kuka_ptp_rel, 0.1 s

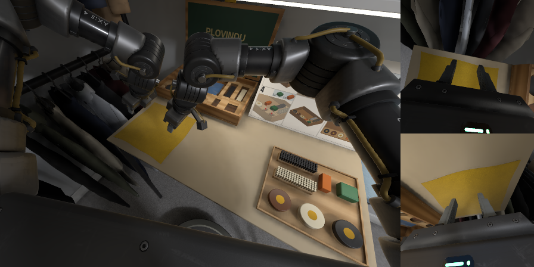R joints 102 -9 -93 92 -65 -2 122, 463 170 973, 15 37 -91, -94 34 -2, 48. L joints 123 21 -137 113 -77 -1 62, 530 357 972, 21 51 -83, 94 -35 2, 48. Torso joints 689. Base. Head 10 52. Camera 124 14 1378, 61 11 -79, 18 -98 0

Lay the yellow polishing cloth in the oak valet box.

R: PTP_REL {A1 -0.01, A2 0.00, A3 0.03, A4 0.15, A5 -0.03, A6 -0.08, A7 0.13}
L: PTP_REL {A1 0.04, A2 0.00, A3 0.04, A4 0.14, A5 -0.05, A6 0.01, A7 0.12}
